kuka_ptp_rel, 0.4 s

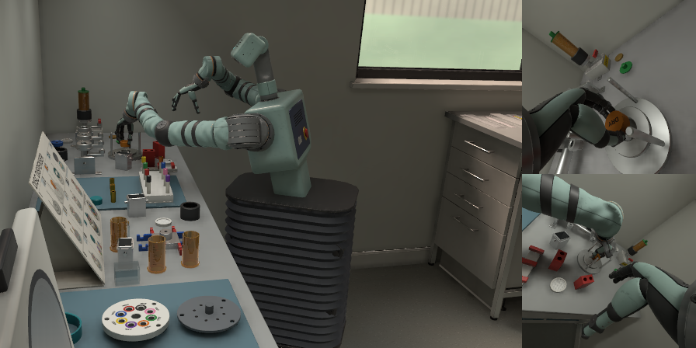R joints 88 63 -35 133 127 -141 134, 459 -151 205, 0 0 -100, 100 0 0, 81, tips 13 -10 103, 18 89 104, 3 90 105. L joints 94 6 -39 46 62 -82 47, 691 -96 62, 0 0 -100, -91 42 1, 33, tips 13 -16 104, 20 -62 105, 5 -61 105. Torso joints 139. Base. Camera -352 1922 713, 22 -92 -32, -97 -25 6

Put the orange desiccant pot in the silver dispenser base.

R: PTP_REL {A1 0.00, A2 -0.05, A3 -0.03, A4 -0.05, A5 -0.03, A6 -0.02, A7 -0.01}
L: PTP_REL {A1 -0.91, A2 -0.36, A3 -0.47, A4 -0.64, A5 -0.99, A6 1.71, A7 -0.67}
L: GRIP(18.0)
